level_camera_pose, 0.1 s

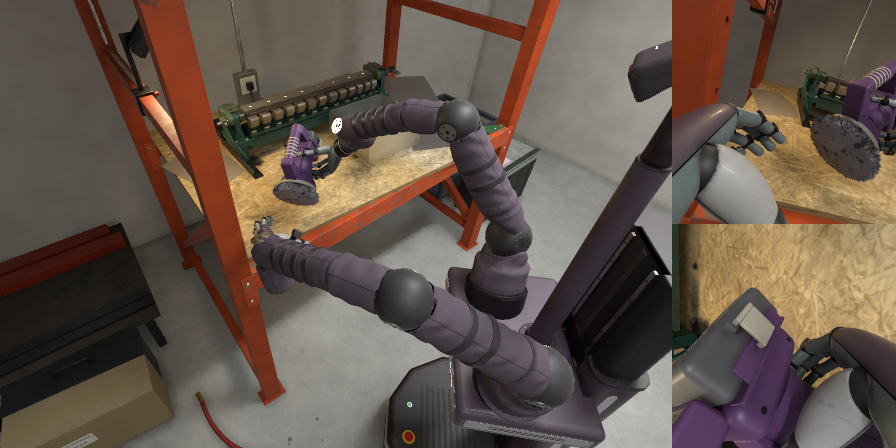R -121 735 1108, -98 21 4, 21 89 41, 83, tips 8 -6 141, 20 90 141, 4 94 140, -12 97 136, -28 92 121. L -145 772 791, 37 55 75, 83 18 -53, 114, tips 15 24 137, 21 -110 140, 4 -109 140, -13 -110 136, -28 -111 118. Camera 922, -1 68 73, 100 1 0
R470684527402521504521589541083t500500500i500500500m500500500r500500500l500500500 L464693448537555575583518447114t500500500i500500500m500500500r500500500l500500500

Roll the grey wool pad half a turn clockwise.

R474683534404525513528577557069t501529501i500477497m500485498r500492500l499496501 Li501500500
